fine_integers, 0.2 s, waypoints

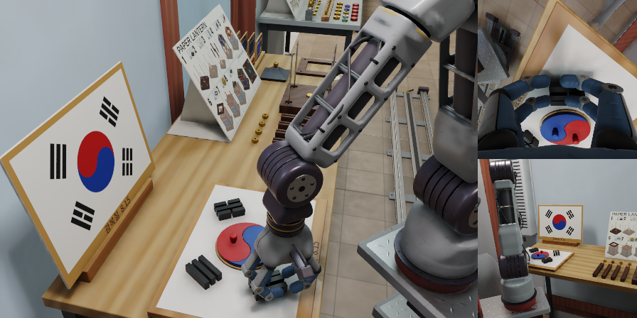R 683 -52 36, -1 0 -100, 99 -17 -1, 12, tips 18 -17 129, 18 11 128, -18 19 131, -18 -19 131. Base. Camera 1004 362 666, -41 -72 -57, -87 49 0
68341,-5165,3578,-23977,-20235,69,1212,1843,-1667,12896,1842,1145,12810,-1842,1874,13094,-1842,-1854,13098,0,0,0

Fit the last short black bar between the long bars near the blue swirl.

68343,-5165,3250,-23983,-20233,64,1197,1843,-1640,12851,1842,1154,12772,-1842,1278,12813,-1842,-1257,12815,-16,-18,-1
